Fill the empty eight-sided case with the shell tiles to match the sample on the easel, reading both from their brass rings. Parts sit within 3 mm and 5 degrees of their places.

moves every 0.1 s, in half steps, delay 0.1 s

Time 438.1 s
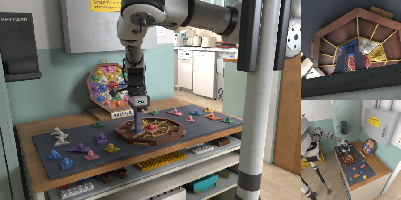C514 R487583473500600500473500596016e497481394

hold
hold
R500500500
R500502500500500500510
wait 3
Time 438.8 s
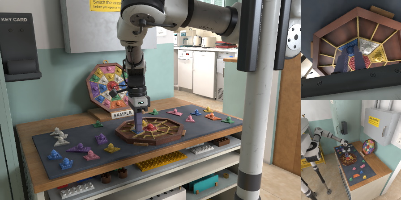C514 R488584473500600500473500596019e496481394

hold
hold
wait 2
R500482500
R498464501
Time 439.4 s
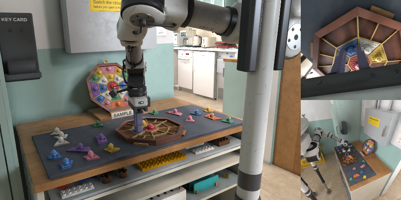C514 R488583473500600500473500596026e497480394

R492454501
R478458501498500501500
R449468503497496503500
R420480508498494505500
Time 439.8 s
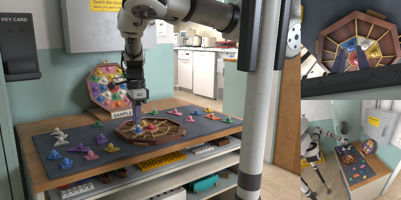C514 R485575474499600499473501596026e498476394

R391488512499492507500
R374490513498492510500
R365492513496490511500
R363494513496490511500
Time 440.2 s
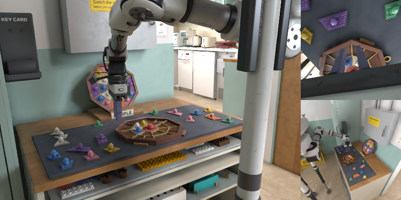C514 R458572476493600497466501594026e495479401

R363498513496490511500
R363504513497490512500
R363508513497490512500
R365512513496490511500
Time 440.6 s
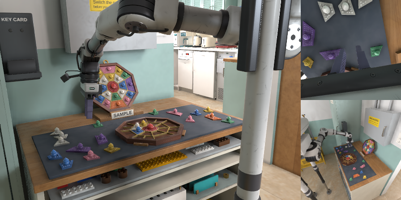C514 R431572479487599494460501591026e492488415

R380512512498492510500
R399512510498494510500
R431510507497496508500
R460510505498496505500
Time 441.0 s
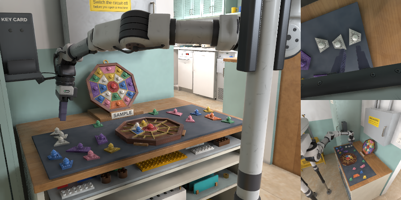C514 R411574481483598491455501590026e492499434

R483518501
R494526501
R498520501
hold
